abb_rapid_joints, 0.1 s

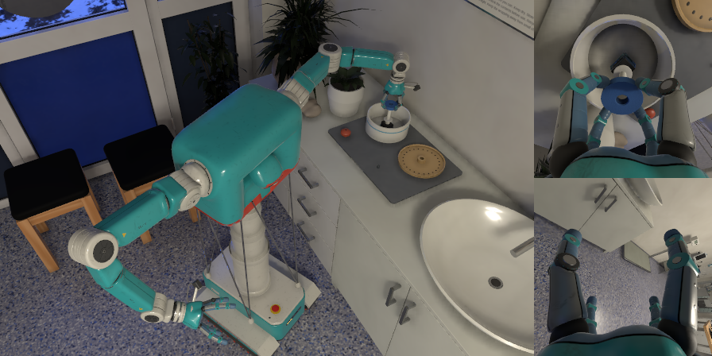R joints -11 107 -56 121 62 44 81, 284 -421 126, 73 57 -38, 65 -75 12, 126, tips 0 -73 123, 72 0 123, 0 72 123, -72 0 123. L joints -34 82 31 73 -93 87 -55, 197 762 157, -2 0 -100, 91 -42 -2, 50, tips 0 30 123, 32 0 123, 0 -33 123, -31 0 123. Torso joints 423. Base. Camera 827 -832 1442, -45 52 -73, 78 62 -3
T_ROB_R: MoveAbsJ [-11.0,107.4,-56.3,121.0,61.6,44.3,81.1], vmax, fine, tool0;
T_ROB_R: g_MoveTo 126.1;
T_ROB_R: Set_thumb [0.0,-72.6,123.2];
T_ROB_R: Set_index [72.4,0.0,123.3];
T_ROB_R: Set_middle [0.0,72.4,123.3];
T_ROB_R: Set_ring [-72.4,0.0,123.3];
T_ROB_L: MoveAbsJ [-34.3,82.1,30.9,73.3,-92.9,86.7,-55.1], vmax, fine, tool0;
T_ROB_L: g_MoveTo 49.7;
T_ROB_L: Set_thumb [0.0,30.5,122.9];
T_ROB_L: Set_index [32.3,0.0,122.9];
T_ROB_L: Set_middle [0.0,-32.7,122.7];
T_ROB_L: Set_ring [-30.9,0.0,122.8];
Set_torso [422.9];
Set_base [0.0,0.0,0.0];

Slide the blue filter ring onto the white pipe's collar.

T_ROB_L: MoveAbsJ [-32.3,82.2,27.9,72.4,-93.1,86.1,-55.2], vmax, fine, tool0;
T_ROB_L: g_MoveTo 34.8;
T_ROB_L: Set_thumb [0.0,16.8,118.0];
T_ROB_L: Set_index [12.2,0.0,116.0];
T_ROB_L: Set_middle [0.0,-12.6,116.0];
T_ROB_L: Set_ring [-10.8,0.0,115.4];
